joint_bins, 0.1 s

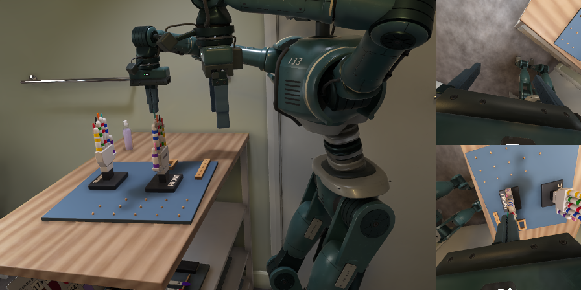R joints 102 25 -85 80 -81 102 -18, 510 -106 281, 0 0 -100, 97 -26 0, 1. L joints -3 120 23 105 124 -99 25, 352 386 373, 0 0 -100, 0 -100 0, 110. Torso joints 437. Base. Camera 409 1105 552, -7 -95 -32, -99 9 -7

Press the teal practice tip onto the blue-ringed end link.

127 129 127 130 127 126 129 0 128 128 128 128 128 128 128 255 128 128 128 128
